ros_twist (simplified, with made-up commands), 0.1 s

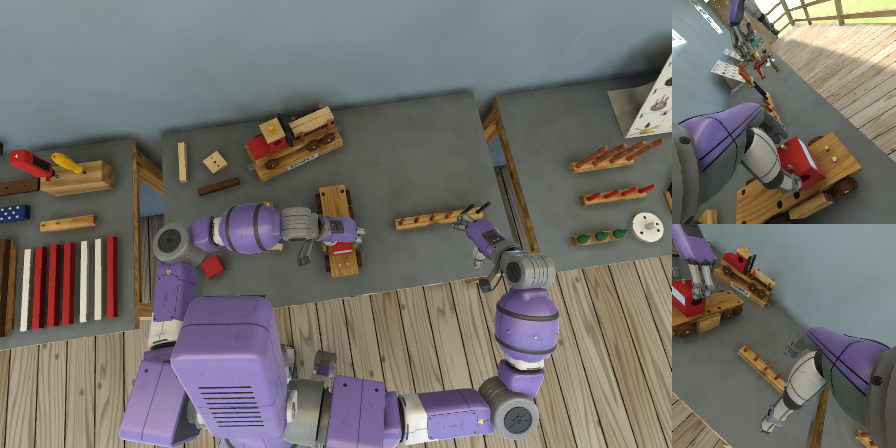R 486 -425 238, 0 0 -100, 88 48 0, 96, tips 15 -12 123, 23 103 125, 6 107 125, -10 40 66. L 466 -107 155, 1 0 -100, -29 96 0, 62, tips 15 -7 125, 24 -84 126, 6 -84 125, -10 -42 57. Base. Camera 253 -126 1181, 24 4 -97, 15 -99 0

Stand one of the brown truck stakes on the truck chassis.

right_twist: {linear: {x: 0.000, y: 0.000, z: 0.000}, angular: {x: 0.00, y: 0.00, z: 0.00}}
right_gripper: {position: 0.096}
right_thumb: {thumb_x: 0.000, thumb_y: 0.000, thumb_z: 0.000}
right_index: {index_x: 0.000, index_y: 0.000, index_z: 0.000}
right_middle: {middle_x: 0.000, middle_y: 0.000, middle_z: 0.000}
right_ring: {ring_x: 0.000, ring_y: 0.000, ring_z: 0.000}
left_twist: {linear: {x: -0.004, y: -0.002, z: 0.120}, angular: {x: 0.00, y: 0.00, z: 0.00}}
left_gripper: {position: 0.068}
left_thumb: {thumb_x: 0.000, thumb_y: 0.000, thumb_z: 0.000}
left_index: {index_x: 0.000, index_y: 0.000, index_z: 0.000}
left_middle: {middle_x: 0.000, middle_y: 0.000, middle_z: 0.000}
left_ring: {ring_x: 0.000, ring_y: 0.014, ring_z: 0.019}
cmd_vel: {linear: {x: 0.000, y: 0.000}, angular: {z: 0.00}}
